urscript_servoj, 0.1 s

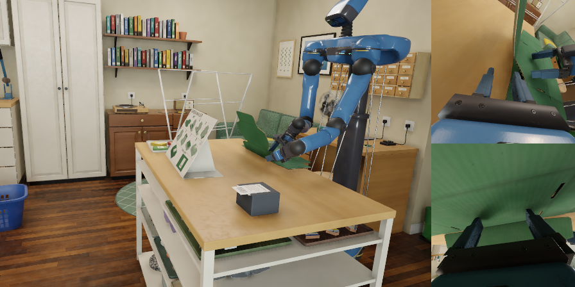R joints -45 -2 105 -29 -75 47, 461 20 851, 64 -2 -77, 3 100 0, 94. L joints 17 28 55 62 -100 95, 574 163 875, 3 -90 -44, -94 -17 28, 41. Torso joints 689. Base. Camera 1486 1577 1309, -38 -90 -22, -93 38 5
servoj([-0.7844, -0.0416, 1.8354, -0.4979, -1.3158, 0.8270]) # right
rq_move(0) # right
servoj([0.2934, 0.4825, 0.9630, 1.0800, -1.7504, 1.6635]) # left
rq_move(145) # left
set_torso([0.689])
set_base([0.000, 0.000, 0.0000])

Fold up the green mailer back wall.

servoj([-0.7755, -0.0388, 1.8142, -0.4919, -1.3013, 0.8319]) # right
servoj([0.2967, 0.4711, 0.9772, 1.1093, -1.7921, 1.6399]) # left
rq_move(97) # left
set_base([0.000, 0.000, 0.0001])
